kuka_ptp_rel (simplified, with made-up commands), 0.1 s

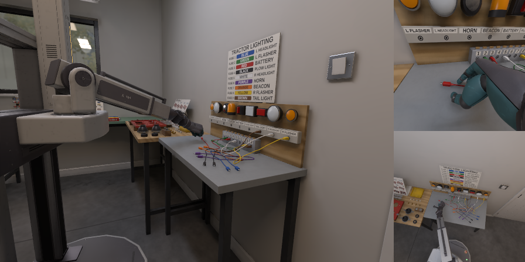R joints -39 73 113 -42 -24 98, 652 445 820, 26 56 -78, 95 -29 11, 10, tips 15 27 122, 15 68 123, 7 36 87, -8 31 78, -18 32 70. Torso joints 634. Base. Camera 334 -853 1074, 23 96 -17, 97 -23 2

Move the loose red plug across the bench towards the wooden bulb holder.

PTP_REL {A1 -0.09, A2 0.12, A3 10.8, A4 0.06, A5 -0.15, A6 -0.04}
GRIP(9.3)
SET_thumb({thumb_x 0.0, thumb_y 2.1, thumb_z 0.0})
